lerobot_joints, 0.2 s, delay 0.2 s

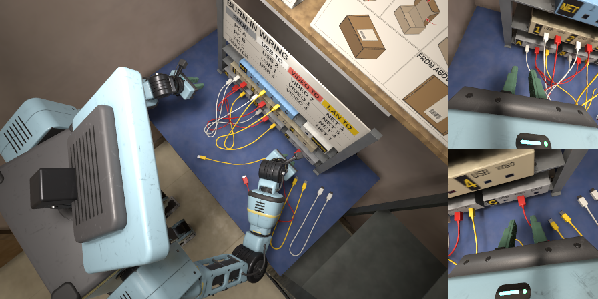R joints 47 26 -39 94 19 -77 38, 593 -218 107, 61 -2 -79, -1 -100 1, 30. L joints 32 28 -22 122 14 -87 32, 514 243 185, 72 0 -70, -1 -100 -1, 24. Torso joints 501. Base. Camera 222 -250 1166, 19 21 -96, 76 -65 0
{"right_j1.pos": 47.1, "right_j2.pos": 26.5, "right_j3.pos": -38.8, "right_j4.pos": 94.1, "right_j5.pos": 18.7, "right_j6.pos": -76.5, "right_j7.pos": 37.8, "right_grip.pos": 27, "left_j1.pos": 32.2, "left_j2.pos": 28.5, "left_j3.pos": -22.3, "left_j4.pos": 121.9, "left_j5.pos": 13.8, "left_j6.pos": -87.0, "left_j7.pos": 32.0, "left_grip.pos": 22, "t1.pos": 501.2, "forward.pos": 0.0, "left.pos": 0.0, "turn_left.pos": 0.0}

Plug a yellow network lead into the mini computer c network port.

{"right_j1.pos": 45.9, "right_j2.pos": 36.0, "right_j3.pos": -36.6, "right_j4.pos": 91.8, "right_j5.pos": 37.2, "right_j6.pos": -69.8, "right_j7.pos": 18.1, "right_grip.pos": 23, "left_j1.pos": 32.2, "left_j2.pos": 28.5, "left_j3.pos": -22.3, "left_j4.pos": 121.9, "left_j5.pos": 13.9, "left_j6.pos": -87.0, "left_j7.pos": 32.0, "left_grip.pos": 22, "t1.pos": 501.2, "forward.pos": -0.1, "left.pos": 0.0, "turn_left.pos": 0.0}
